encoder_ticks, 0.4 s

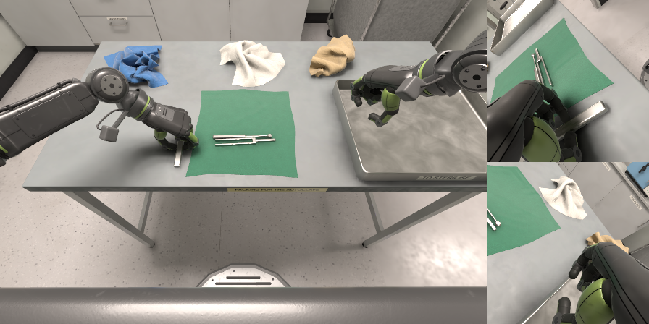R joints 63 72 -58 120 72 -65 23, 456 -266 942, 1 0 -100, 91 42 1, 16, tips 17 25 106, 17 69 108, 6 43 74, -10 41 66, -21 40 59. L joints 62 50 -73 96 102 -63 -54, 449 160 818, 0 -1 -100, -1 100 -1, 5, tips 18 -30 106, 19 -57 108, 7 -44 65, -10 -41 58, -21 -40 52. Torso joints 371. Base. Head 0 58. Camera 91 -1 1326, 53 0 -85, 0 -100 0
2769,2867,1391,3416,2869,1312,2308,16,17,25,106,17,69,108,6,43,74,-10,41,66,-21,40,59,2759,2622,1217,3135,3209,1336,1430,5,18,-30,106,19,-57,108,7,-44,65,-10,-41,58,-21,-40,52,371,0,0,2048,2047,2708

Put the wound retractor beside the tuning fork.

2769,2868,1391,3417,2869,1312,2309,17,17,24,107,17,70,107,6,43,74,-10,41,66,-21,40,59,2774,2628,1227,3149,3215,1319,1446,0,17,-33,104,20,-51,105,7,-45,63,-10,-42,57,-21,-40,52,372,0,0,2048,2047,2708
